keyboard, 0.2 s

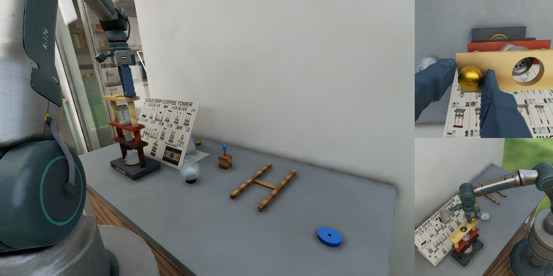R -305 90 805, 0 100 1, -47 -1 88, 38. Base. Camera 423, -3 34 94, 100 7 0

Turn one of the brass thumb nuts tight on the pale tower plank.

> a5 s5 q25
